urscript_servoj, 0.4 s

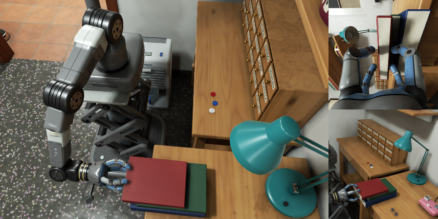R joints 105 95 58 -101 -97 -109, 141 -414 79, 100 -2 3, 3 71 -71, 51, tips 0 -32 123, 32 0 123, 0 32 123, -32 0 123. Torso joints 247. Camera 293 -665 883, -6 55 -83, 100 10 0
servoj([1.8271, 1.6551, 1.0204, -1.7680, -1.6984, -1.9017])
rq_move(152)
set_thumb([0.000, -0.032, 0.123])
set_index([0.032, 0.000, 0.123])
set_middle([0.000, 0.032, 0.123])
set_ring([-0.032, 0.000, 0.123])
set_torso([0.247])

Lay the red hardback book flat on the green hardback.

servoj([1.8652, 1.5188, 1.1065, -1.8582, -1.6473, -1.8559])
set_thumb([0.000, -0.033, 0.123])
